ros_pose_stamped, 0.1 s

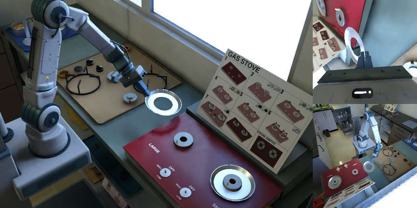R 491 -72 148, 32 -57 -76, -38 66 -65, 2. Base. Camera -189 -1023 1114, 46 60 -66, 79 -61 0
pose: {position: {x: 0.4909, y: -0.0724, z: 0.1475}, orientation: {x: -0.240, y: 0.906, z: -0.337, w: 0.087}}
gripper: {position: 0.0020}
base: {forward: 0.0000, left: 0.0000, turn_left: 0.000}

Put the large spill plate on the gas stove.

pose: {position: {x: 0.4906, y: -0.1282, z: 0.1536}, orientation: {x: -0.160, y: 0.922, z: -0.348, w: 0.057}}
gripper: {position: 0.0038}
